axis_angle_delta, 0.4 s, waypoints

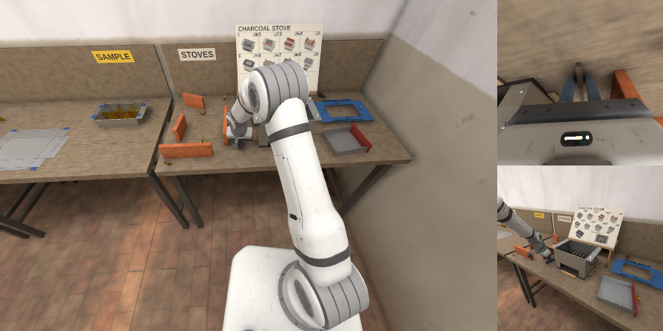R 655 261 16, 34 1 -94, -2 100 0, 22. Base. Camera -1 158 674, 62 6 -78, 10 -100 0

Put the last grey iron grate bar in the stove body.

position: 0.0 0.0 0.0; gripper: 0.0
base: 0.0 0.0 0.0
